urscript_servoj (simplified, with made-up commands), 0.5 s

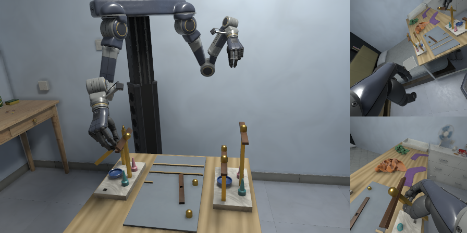R joints 68 22 -44 87 21 -60 31, 525 -416 219, 29 32 -90, 70 -71 -2, 9, tips 15 34 124, 24 57 126, 6 59 125, -10 43 56, -22 41 51. L joints 83 34 -39 124 67 -115 -27, 332 331 391, -1 0 -100, -87 50 1, 37, tips 15 -21 125, 23 -73 125, 6 -72 125, -10 -40 66, -22 -39 59. Torso joints 741. Base. Camera 1321 -655 605, -80 49 -34, 54 84 -5
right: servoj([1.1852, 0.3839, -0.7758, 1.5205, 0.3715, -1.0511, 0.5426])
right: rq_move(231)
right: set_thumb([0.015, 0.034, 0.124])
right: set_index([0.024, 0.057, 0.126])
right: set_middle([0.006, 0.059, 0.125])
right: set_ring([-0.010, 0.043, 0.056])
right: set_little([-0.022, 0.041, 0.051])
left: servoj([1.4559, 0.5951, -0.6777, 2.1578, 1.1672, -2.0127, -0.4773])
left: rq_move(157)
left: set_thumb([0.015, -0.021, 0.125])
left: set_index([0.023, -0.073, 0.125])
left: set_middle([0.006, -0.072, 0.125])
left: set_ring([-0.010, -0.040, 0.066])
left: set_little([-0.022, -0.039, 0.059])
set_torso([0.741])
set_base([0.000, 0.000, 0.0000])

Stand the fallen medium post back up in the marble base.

right: servoj([1.3675, 0.2943, -0.6599, 1.4236, 0.8776, -0.9520, 0.1764])
right: rq_move(255)
right: set_thumb([0.017, 0.050, 0.118])
right: set_index([0.022, 0.048, 0.122])
right: set_middle([0.006, 0.051, 0.121])
right: set_ring([-0.010, 0.043, 0.055])
right: set_little([-0.021, 0.041, 0.051])
left: set_index([0.023, -0.072, 0.125])
left: set_little([-0.021, -0.039, 0.059])
set_base([0.000, 0.000, 0.0002])
